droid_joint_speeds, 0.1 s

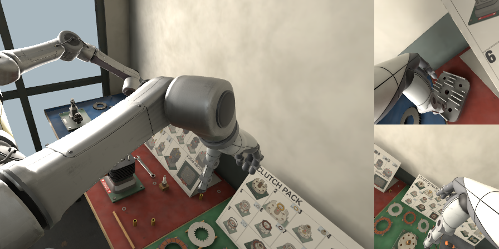R joints 47 126 -29 118 113 -60 24, 474 -511 1374, 0 0 -100, 100 0 0, 104, tips 9 -10 133, 25 112 135, 7 113 135, -11 113 131. L joints 82 51 -111 64 -93 26 -139, 766 295 928, -3 0 -100, -100 2 3, 41, tips 12 -12 134, 16 -90 135, 6 -47 81, -11 -44 71. Torso joints 823. Base. Camera 155 -748 1757, 53 62 -58, 80 -59 11

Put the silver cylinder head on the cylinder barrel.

[0.00, 0.00, 0.01, 0.00, 0.00, 0.00, 0.01, 0.00, 0.000, 0.000, 0.000, 0.000, 0.000, 0.000, 0.000, 0.000, 0.000, 0.000, 0.000, 0.000, -0.01, 0.00, 0.00, -0.01, 0.02, 0.00, -0.02, 0.61, 0.000, 0.000, 0.000, 0.000, 0.000, 0.000, 0.000, 0.000, 0.000, 0.000, 0.000, 0.000, 0.000, 0.000, 0.000, 0.00]
